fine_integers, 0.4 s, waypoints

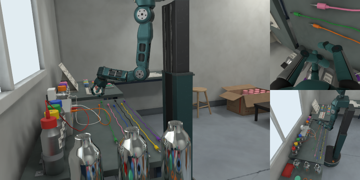R 368 -322 112, 29 -47 -84, 45 84 -31, 27, tips 0 30 107, 16 9 153, -16 9 153. Base. Camera 497 1277 447, -25 -95 -20, -96 26 -5
36768,-32183,11246,5576,26244,-5785,2750,0,2957,10692,1574,909,15252,-1593,920,15251,0,0,0

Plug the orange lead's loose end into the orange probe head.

35484,-34796,5775,1174,30588,-7432,2748,0,2942,10610,1551,926,15256,-1597,895,15254,0,0,-2
